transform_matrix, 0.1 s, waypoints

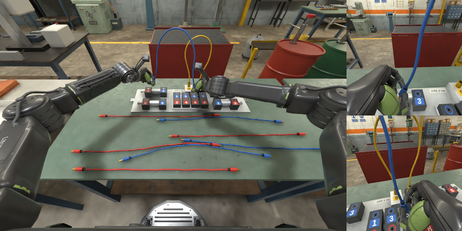R 656 -108 109, 37 51 -78, 86 -50 7, 3, tips 19 34 107, 20 58 108, 6 45 62, -10 43 55, -22 42 51. L 712 104 110, 20 -56 -80, -96 -26 -6, 3, tips 16 -34 107, 19 -58 109, 7 -45 62, -10 -43 55, -22 -42 51. Base. Head 0 49. Camera 103 0 526, 66 0 -75, 0 -100 0
right matrix: 0.354 0.861 0.366 0.656 0.695 -0.503 0.513 -0.108 0.626 0.073 -0.776 0.109; gripper: 0.003; thumb: 0.019 0.034 0.107; index: 0.020 0.058 0.108; middle: 0.006 0.045 0.062; ring: -0.010 0.043 0.055; little: -0.022 0.042 0.051
left matrix: 0.176 -0.963 0.202 0.712 -0.786 -0.261 -0.561 0.104 0.593 -0.061 -0.803 0.110; gripper: 0.003; thumb: 0.016 -0.034 0.107; index: 0.019 -0.058 0.109; middle: 0.007 -0.045 0.062; ring: -0.010 -0.043 0.055; little: -0.022 -0.042 0.051
base: 0.000 0.000 0.000
head: 0.001 0.851

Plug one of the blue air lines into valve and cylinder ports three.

right matrix: 0.362 0.865 0.348 0.678 0.706 -0.498 0.504 -0.088 0.609 0.063 -0.790 0.091; gripper: 0.000; thumb: 0.020 0.052 0.096; index: 0.021 0.042 0.097; ring: -0.010 0.042 0.055; little: -0.022 0.042 0.050
left matrix: 0.184 -0.961 0.208 0.730 -0.786 -0.271 -0.556 0.080 0.590 -0.061 -0.805 0.091; gripper: 0.000; thumb: 0.020 -0.053 0.095; index: 0.022 -0.041 0.097
base: 0.000 -0.001 0.000
